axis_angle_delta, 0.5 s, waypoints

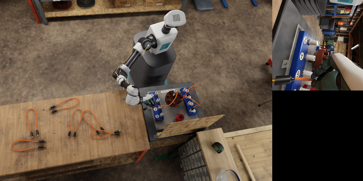R 531 -337 958, 64 44 -63, -55 83 2, 0, tips 15 36 125, 24 50 126, 3 51 126, -10 43 56, -22 41 51. Base. Camera 955 -844 2387, -37 28 -89, 43 90 10

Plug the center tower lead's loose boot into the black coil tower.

position: -0.2 2.6 -1.8; rotation: 0.96 -0.24 0.15 13.1; thumb: 0.2 2.6 -1.0; index: -0.4 -1.3 -0.5; middle: 0.2 -1.1 -0.6; ring: 0.0 0.0 0.0; little: 0.0 0.0 0.0
base: 0.0 0.0 0.0
